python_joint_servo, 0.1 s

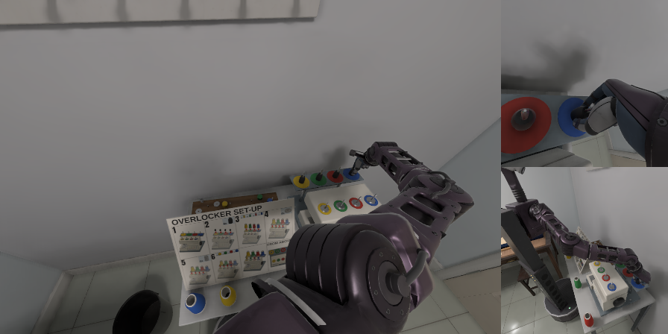R joints 123 117 -129 54 76 -45 21, 138 -742 201, 3 13 -99, 30 -95 -12, 10, tips 13 23 104, 13 53 106, 5 38 53, -8 35 47, -18 35 43. Torso joints 771. Base. Head -45 46. Camera 106 -62 754, 49 -49 -72, -71 -71 0
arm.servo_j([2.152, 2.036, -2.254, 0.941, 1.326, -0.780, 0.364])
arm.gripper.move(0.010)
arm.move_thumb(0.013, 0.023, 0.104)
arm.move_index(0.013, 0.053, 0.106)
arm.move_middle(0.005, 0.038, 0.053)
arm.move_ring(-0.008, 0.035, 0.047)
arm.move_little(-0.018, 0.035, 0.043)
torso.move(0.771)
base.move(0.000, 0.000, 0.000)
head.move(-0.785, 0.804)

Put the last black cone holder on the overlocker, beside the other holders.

arm.servo_j([2.164, 2.036, -2.253, 0.925, 1.348, -0.785, 0.329])
arm.gripper.move(0.000)
arm.move_thumb(0.013, 0.025, 0.104)
arm.move_index(0.013, 0.049, 0.105)
arm.move_ring(-0.008, 0.036, 0.047)
arm.move_little(-0.018, 0.034, 0.043)
head.move(-0.782, 0.804)
